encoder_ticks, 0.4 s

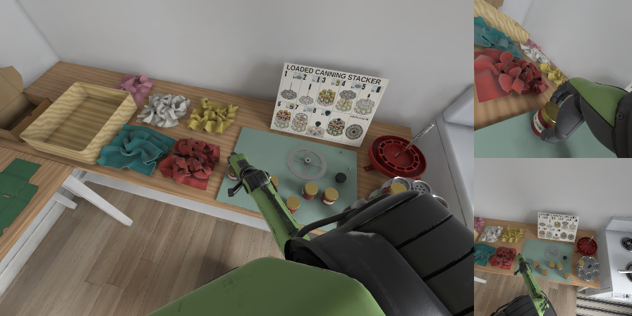R joints -3 6 86 -31 8, 511 -207 58, 26 -1 -96, 96 -8 26, 62, tips 15 9 124, 24 85 125, 7 86 125, -10 40 66. Torso joints 880. Base. Head -25 57. Camera 113 -30 822, 49 -23 -84, -42 -91 0
2013,2116,3023,1701,2143,62,15,9,124,24,85,125,7,86,125,-10,40,66,880,0,0,2048,1763,2698

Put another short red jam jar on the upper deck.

2013,2117,3023,1700,2143,47,15,16,124,24,77,125,7,77,125,-10,40,66,880,0,0,2048,1764,2697
